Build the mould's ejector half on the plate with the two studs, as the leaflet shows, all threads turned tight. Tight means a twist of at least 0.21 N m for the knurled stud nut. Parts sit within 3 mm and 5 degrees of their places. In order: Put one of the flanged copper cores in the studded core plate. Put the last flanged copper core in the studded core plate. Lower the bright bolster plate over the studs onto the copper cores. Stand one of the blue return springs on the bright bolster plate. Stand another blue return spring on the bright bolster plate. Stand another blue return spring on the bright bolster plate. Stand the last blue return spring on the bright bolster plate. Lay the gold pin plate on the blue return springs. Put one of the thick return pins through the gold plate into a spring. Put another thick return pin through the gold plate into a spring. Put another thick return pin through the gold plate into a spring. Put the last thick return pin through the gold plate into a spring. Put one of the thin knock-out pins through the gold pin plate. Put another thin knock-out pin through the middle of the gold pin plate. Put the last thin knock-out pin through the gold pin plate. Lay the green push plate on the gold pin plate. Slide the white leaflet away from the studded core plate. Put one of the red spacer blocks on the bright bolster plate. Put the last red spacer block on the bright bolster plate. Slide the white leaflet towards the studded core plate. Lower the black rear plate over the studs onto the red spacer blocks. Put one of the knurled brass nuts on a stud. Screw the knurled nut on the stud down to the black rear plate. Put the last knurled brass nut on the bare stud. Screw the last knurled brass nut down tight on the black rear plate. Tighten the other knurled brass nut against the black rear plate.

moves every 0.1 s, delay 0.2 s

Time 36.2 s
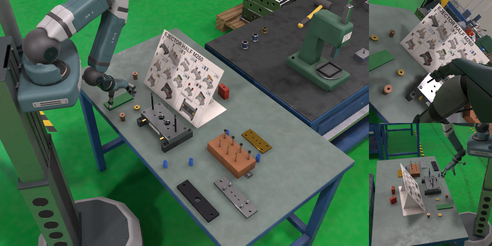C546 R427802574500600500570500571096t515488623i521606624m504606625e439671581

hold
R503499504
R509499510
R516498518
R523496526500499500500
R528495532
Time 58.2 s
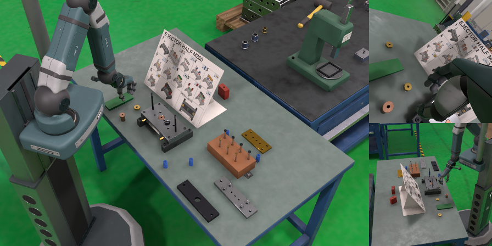C546 R429813591500600500548500588037t515521624i524573626m507573625e413673555

R492538501
R496527500
R498514500
hold
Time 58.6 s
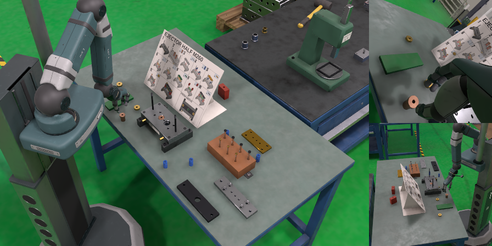C546 R422831592500600500542500591037t515521624i524573626m507573625e416690569

R500500500
hold
R500501500500500500500
R500506500
R501512499
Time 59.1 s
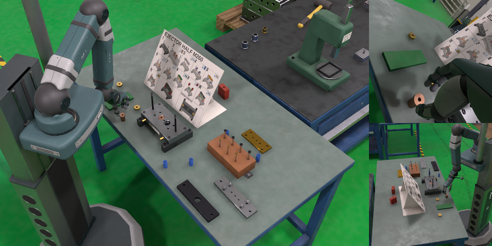C546 R422835592500600500542500591037t515521624i524573626m507573625e417694571

R501517499
R500518499
R500511500
R500504500
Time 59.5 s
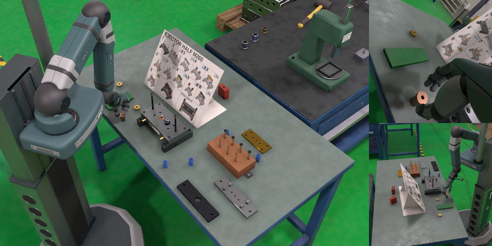C546 R422839592500600500542500591037t515521624i524573626m507573625e418699573

hold
Rt500505500i500494500m500495500
hold
Ri500494500m500495500
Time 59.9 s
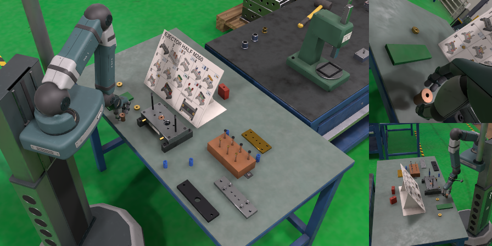C546 R422842592500600500542500591037t515521624i524573626m507573625e418702575

Rt500504500i500494500m500495500
Ri500494500m500495500
Rt499504500i499496500m500495500
Rt500499500i499500499m500495500
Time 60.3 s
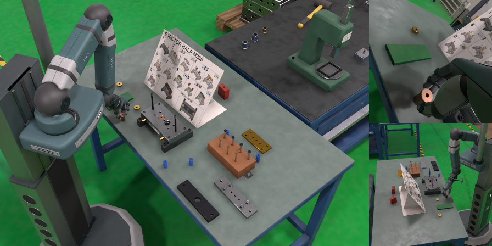C546 R422842592500600500542500591025t516526624i524566626m507567625e418702575

Rt500503499i499496499m500499499
Rt501509498i499493498m499497498
Rt501513497m499496498
R500498500
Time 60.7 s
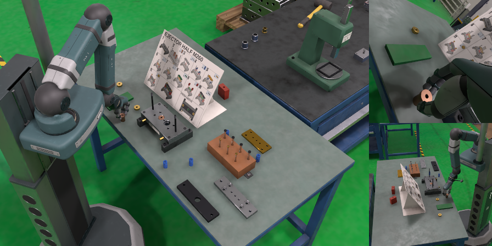C546 R422842592500600500542500591022t515526624i524564625m507563626e418702575

R500492500i499493498
R500483500
R501468499
R502455499500501500500t501512497
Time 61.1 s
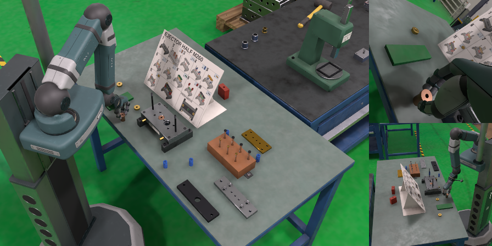C546 R422841592500600500542500591020t515528624i524563625m506562625e418701574

R507448499500502500500t501514496i499492498m500495498
R512446498500504500500t502515496i499491498
R521448497500506500500t502515496m500494498
R530453495500509500500
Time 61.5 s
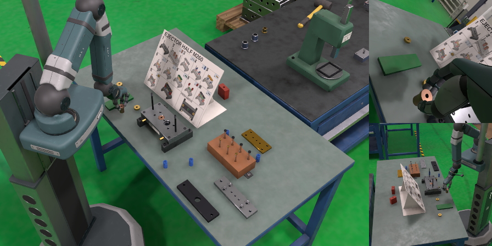C546 R423825592500600500543500590020t515528624i524563626m506562625e415684565

R540463491500511500500
R548474488500513500500
R553485484499514500500
R555493480499515500500
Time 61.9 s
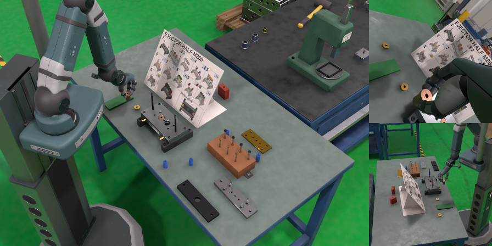C546 R435806590500600501553500585019t515528624i525563626m506562625e413667547

R555498476500515500500
R553502473500515500500
R549512471500514500500
R544523472500512499500
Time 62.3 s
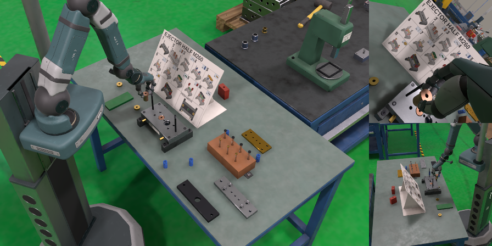C546 R456801583499600500570500572019t515528624i525563626m506562625e419665539

R532537477500509499500
R520544484500506499500
R509540491
R504529496
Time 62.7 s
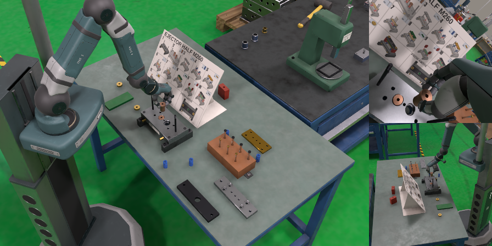C546 R473810573499600500581500559019t515528624i525563626m506562625e432673538

R501515498
R500505499500500500500
Rt503515496i498490497
hold
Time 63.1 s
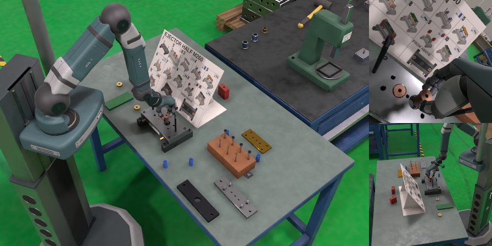C546 R475822571500600500582500557019t515528624i525563626m506562625e441683542

R500500499
R500502499502502499500
R500504499503503498500
R500505499503502499500
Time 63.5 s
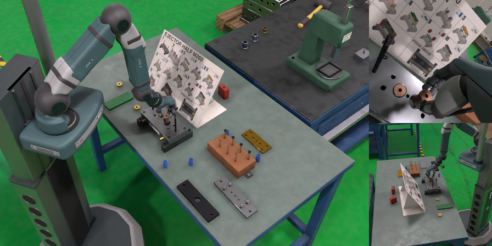C546 R475823571500600500582500557019t515528624i524563626m506562625e441683542

R500505499
R500505500
R500504500500500500500
hold
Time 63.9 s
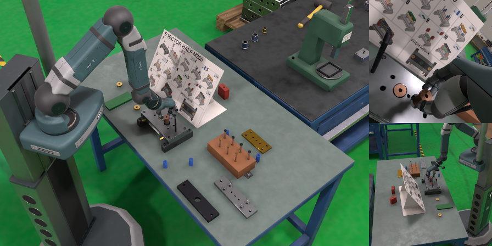C546 R476825570501600503584497554019t515528624i524563626m506562625e443686543

hold
hold
R500504500
R500509500
R500512500
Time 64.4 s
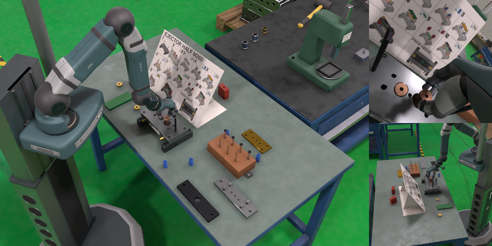C546 R476826570501600503584497554019t515528624i524563626m506562625e443687543

R500511500t501512497i498492497m500496498
R500507499t500504499i499497499m500499499
Rt500499500i500501500m500501500
Rt500497500i500503500m500503500
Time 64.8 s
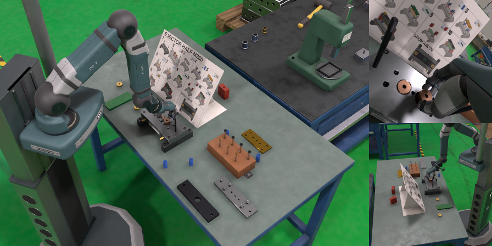C546 R476830571501600503584497554019t515528624i524563626m506562625e445691545

Rt500495500i500505500m500505500
Rt500494500i500509499m500508500
Rt500497500i500506499
Ri500503500
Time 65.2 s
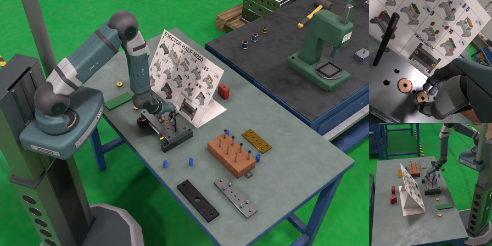C546 R476831570501600503584497554026t515525624i524566626m506565625e446691545

Rt500501500
hold
hold
R500494500
R500486500
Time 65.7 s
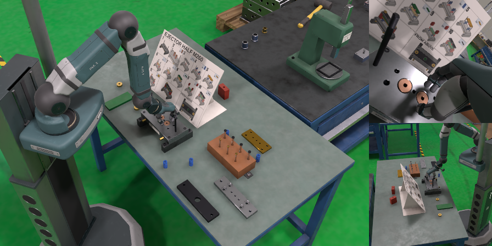C546 R476831570501600503584497554034t515522624i524572626m506571625e446691545

R501471499
R503459498501501500500
R508450495502504499500
R515449491502506499500
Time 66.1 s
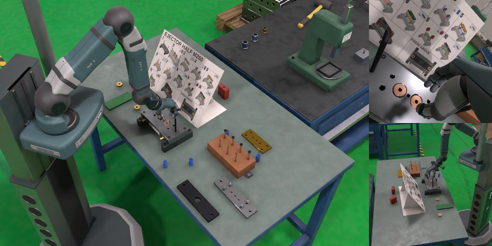C546 R476823570501600504584497554034t515522624i524572626m506571625e443686543

R525455485503509499500
R534465480504512499500
R541480473506515498500
R544493468506516497500t500494500i500506500m500506500
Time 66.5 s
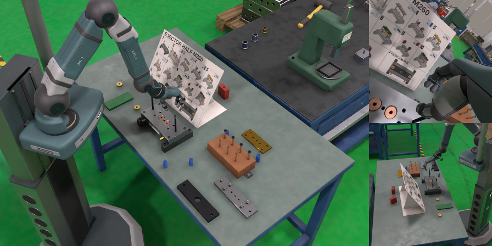C546 R484803566504600507589493545034t515522624i524572626m506571625e433671532

R544504464506516496500t500482500i500518500m500518500
R543510462506516496500
R540513460506516496500
R538515458506515496500
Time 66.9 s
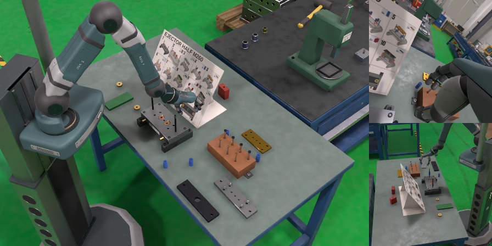C546 R501801554510598515596487523057t515511625i524583626m506583625e437671525

R536515457505515495500
R534515455505514495500
R532515453505514495500
R530515452505514495500
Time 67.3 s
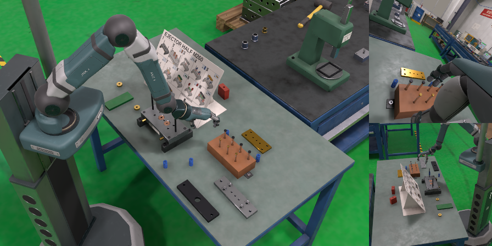C546 R517806538519596520598481500070t515504624i524589626m506589625e447679518

R528517451505514495500
R525519452504513495500
R521526454504512496500
R518534458503511496500
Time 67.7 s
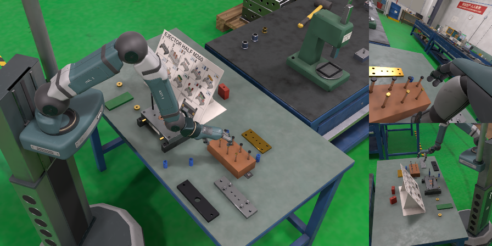C546 R530813519529593522595475479070t515504624i524589626m506589625e456688509

R513542468502508497500
R508547478501505497500
R503541488501503498500
R500530494
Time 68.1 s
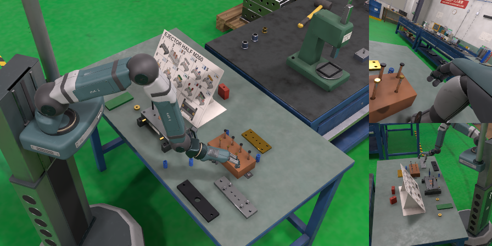C546 R537827505536591522590473466070t515504624i524589626m506589625e464702501

R500516498
hold
hold
hold
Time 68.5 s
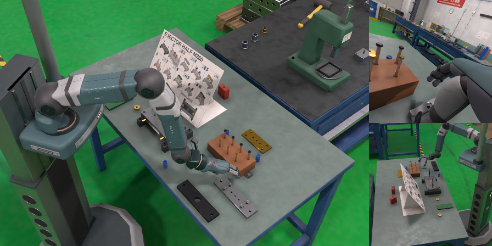C546 R538838503538590522589471464070t515504624i524589626m506589625e468715499

hold
R500506500
R500512501
R500516501
R501517500
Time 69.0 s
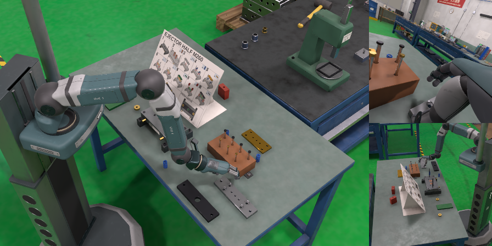C546 R538840503538590522589471464070t515504624i524589626m506589625e468716499

R504512495500501500500
R507506489500502500500
R510501483500503500500
R512500480500503500500
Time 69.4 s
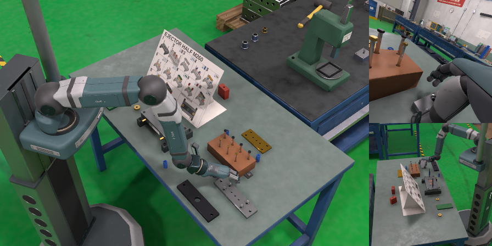C546 R539845502538590521589472464070t515504624i524589626m506589625e470722499

R515500477499503500500t496505501
R516500477499503500500t495506501
R515499477500504500500t494508501
R514500479500503499500t494509500
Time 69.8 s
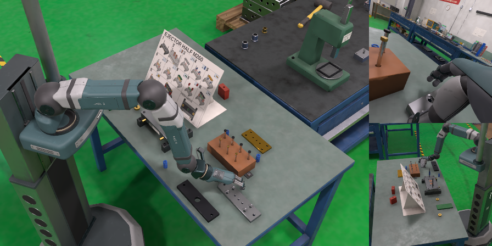C546 R544846494538590520587472460076t519499624i524589626m506589625e470723495

R507498488t494510500
R500496498t495509500
R498490503t496507500
R499485502499499500500
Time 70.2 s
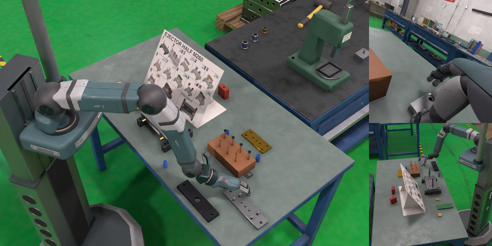C546 R548845488539590518586472457071t515504624i524589626m506589625e469725492

R499481498496498501500
R498482494493496502500t502497500
R497486491489494503500t503495500
R495491489486492504500
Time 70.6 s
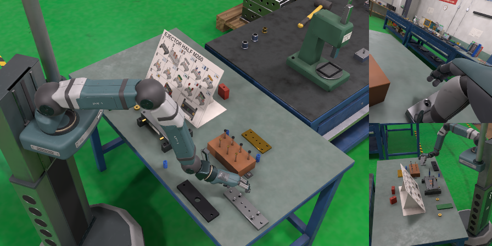C546 R547839488538591516587471460065t512509624i524589626m506589625e469720492

R495494488485491505500
R495496488486491504500t501499500
R496503491489493503500
R497508494493495502500
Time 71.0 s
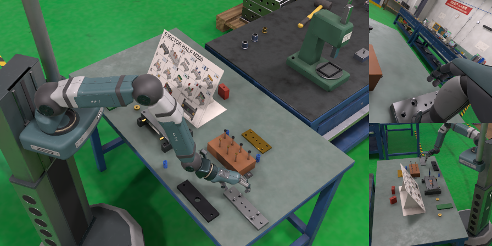C546 R545835483532595502592469476070t514505624i524589626m506589625e467714491

R499508497496498501500
hold
R500500500500500500500
R500499500
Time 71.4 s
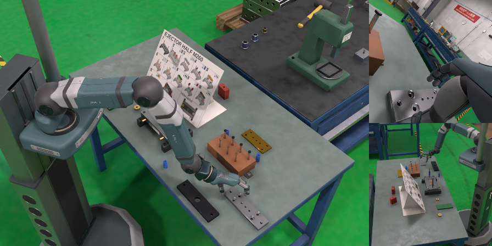C546 R544838480530595495594470484070t515505624i524589626m506589625e467715489

R500501500
R498506500
R497511501
R498515501
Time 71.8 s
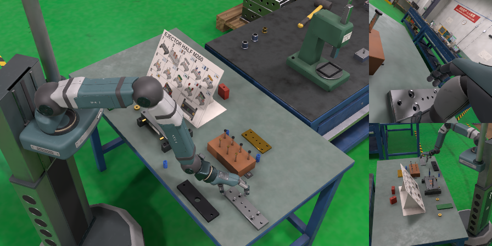C546 R544838480530595495594470484070t515505624i524589626m506589625e467715489

R500517501
R503513503500499500500
R507506506
R512501510500498500500
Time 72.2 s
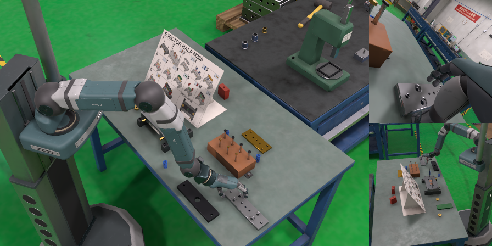C546 R543844481530595495594470484070t515505624i524589626m506589625e468720489

R514500513500497500500
R516500515500497500500
R517500515500497500500
R518500513t503503501
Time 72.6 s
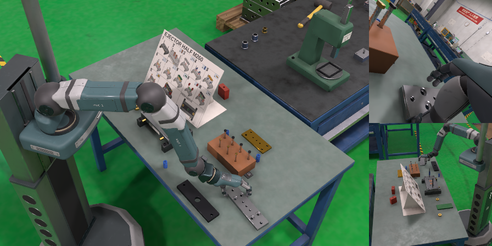C546 R548845485530595496595470487072t513502624i524589626m506589625e469723492

R518500512500498500500t504504501
R519500512500498499500
R519500511500498499500t504505500
R520500509t504506500
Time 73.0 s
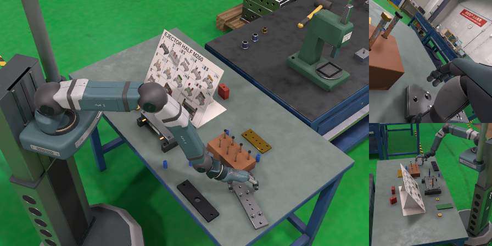C546 R555845490529596497595471491073t513502624i524589626m506589625e470726495

R520500508500499500500t504505500
R521500507500499500500
R521500506500499500500t503505500
R521500505500499499500
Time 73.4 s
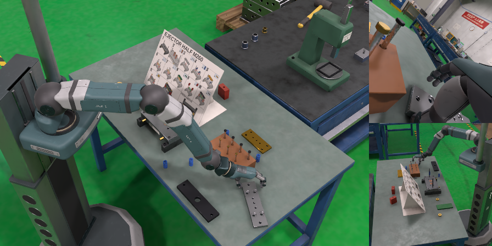C546 R563845494530596498595470493071t516504624i524589626m506589625e470730497

R521500504
R522499503t501504501
R520499502500500500500t500504501
R509498501
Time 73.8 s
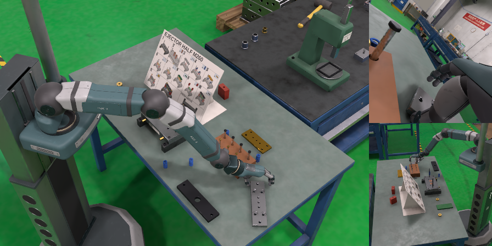C546 R572845497530595498595470495070t517505624i524589626m506589625e471736498

R499495501
R495490501t499503500
R497485500500500500500t499500500
R499481494500501502500t498497499
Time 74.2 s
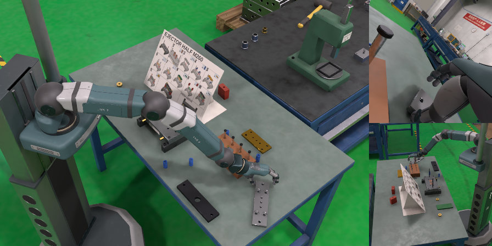C546 R575844497530595499595470495067t517508625i524589626m506589625e471739499

R499478488500502504500
R498483480501503507500
R497491474501504510500
R497498468501505512500t500499500
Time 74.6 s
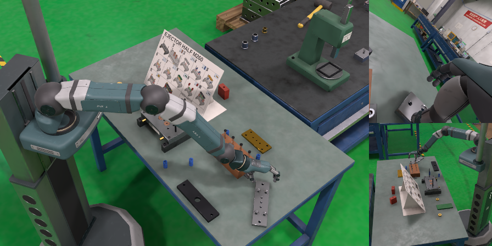C546 R574836494527596498596473493069t515505624i524589626m506589625e471731498

R497500465501505512500
R495504467502505511500
R495509472502504510500
R497514482501503507500
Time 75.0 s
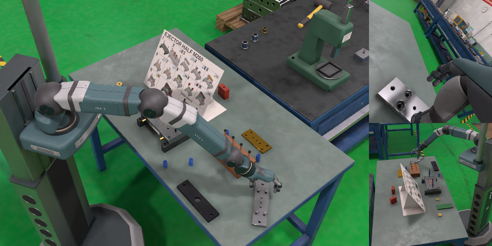C546 R572835481510599499598489486070t515504624i524589626m506589625e470730492

R498517490
R499512496
R500504498500500500500
hold
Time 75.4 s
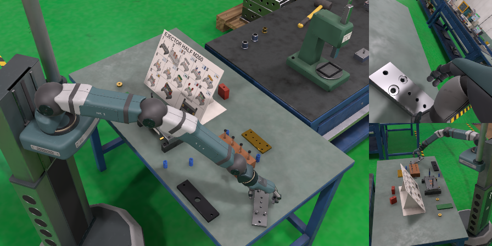C546 R571841475502600500598498482070t515504624i524589626m506589625e470737489

hold
R500488500
R500475501
R499473502501501500500
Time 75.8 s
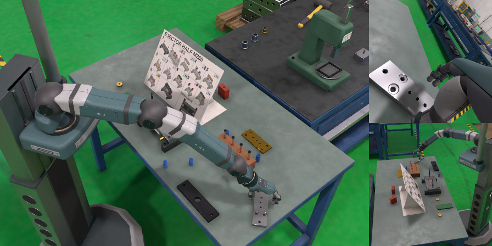C546 R571841475502600500598498482070t515504624i524589626m506589625e469739489

R498481504502502500500
R499490503
hold
R500499500
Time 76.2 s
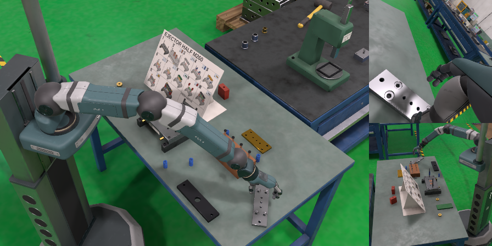C546 R571832476503600501598498481070t515504624i524589626m506589625e469729489

hold
R500500500
R500505500e500506500
R500514500e500514500
R500521500e500520500
